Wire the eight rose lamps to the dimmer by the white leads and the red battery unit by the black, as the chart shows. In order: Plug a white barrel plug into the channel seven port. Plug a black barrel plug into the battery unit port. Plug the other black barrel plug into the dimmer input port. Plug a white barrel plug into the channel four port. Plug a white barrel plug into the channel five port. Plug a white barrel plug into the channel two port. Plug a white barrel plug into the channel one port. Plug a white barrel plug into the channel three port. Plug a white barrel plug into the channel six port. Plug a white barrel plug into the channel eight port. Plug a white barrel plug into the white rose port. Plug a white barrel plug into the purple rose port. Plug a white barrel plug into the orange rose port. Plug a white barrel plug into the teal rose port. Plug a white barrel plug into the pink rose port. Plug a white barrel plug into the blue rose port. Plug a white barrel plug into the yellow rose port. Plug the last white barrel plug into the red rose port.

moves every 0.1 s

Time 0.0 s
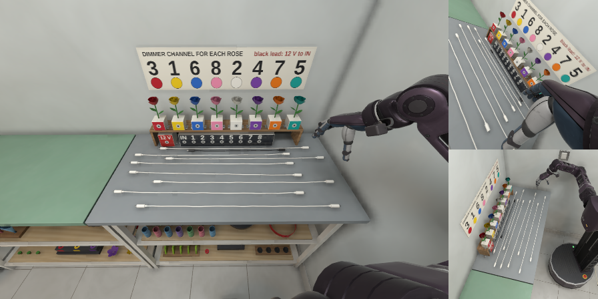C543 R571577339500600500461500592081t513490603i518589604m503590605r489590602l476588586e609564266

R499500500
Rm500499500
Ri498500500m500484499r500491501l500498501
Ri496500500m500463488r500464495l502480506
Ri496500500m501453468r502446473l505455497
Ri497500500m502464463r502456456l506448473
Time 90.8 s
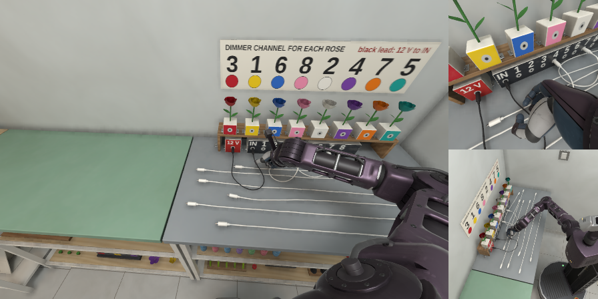C543 R529618363436573524565536567009t515524590i515555592m505536562r492533555l482533550e596571294

R458501502508483494500
R459502502508483494500
R459502502507483494500
R459503503507484495500
R459504503507483495500
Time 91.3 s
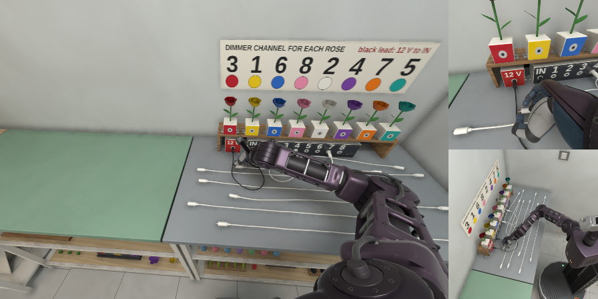C543 R509620364438577515546520587009t515524590i515555592m505536562r492533555l482533550e585584301

R460505503507483494500
R460507502508483494500
R461511501508484494500
R463514499507484494500e478510510
R467517497507484495500
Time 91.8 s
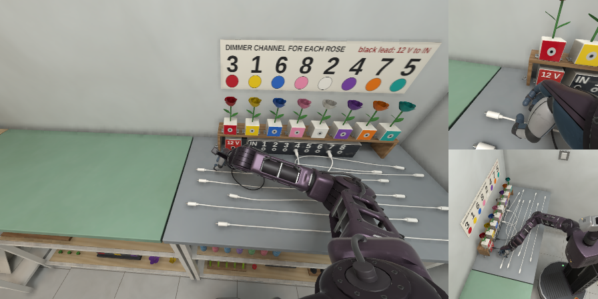C543 R490625365443582507520505598009t515524590i515555592m505536562r492533555l482533550e572592307

R472518496506485495500
R483513496504491497500
hold
hold
R500499499
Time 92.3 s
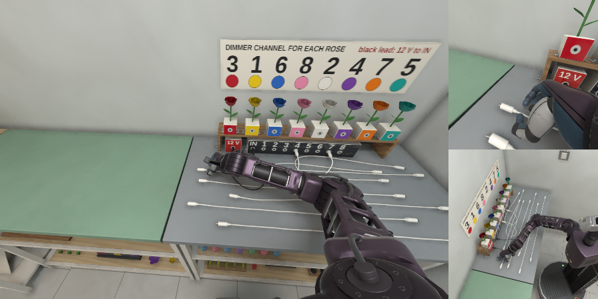C543 R484630364445584505509500600009t515524590i514555592m505536562r492533555l482533550e568594309

hold
R494501501
R486505504
R482509506500500499500
R483511506
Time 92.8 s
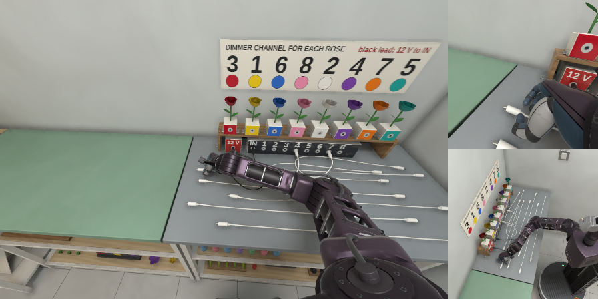C543 R479632365446584504509500600009t515524590i515555592m505536562r492533555l482533550e563596310

R488511504
R494510501
R498508499
R499504499
hold
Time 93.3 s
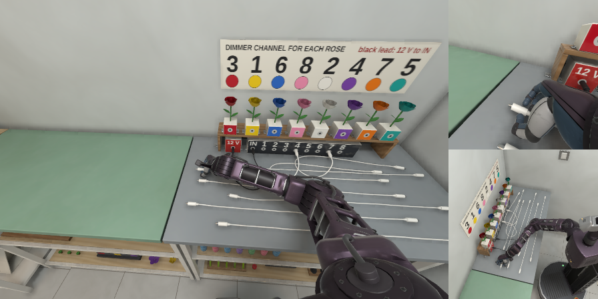C543 R477636367446584505509500600009t515524590i515555591m505536562r492533555l482533550e559598310

hold
hold
hold
hold
Ri500500501
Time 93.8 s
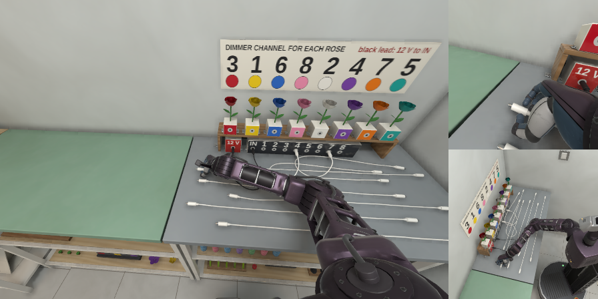C543 R477636367446584505509500600009t515524590i515555591m505536562r492533555l482533550e559598310

Rt499504500i500496500
Rt500505500
Rt500504500i501495500
Ri501495500
Rt500497500i500499500
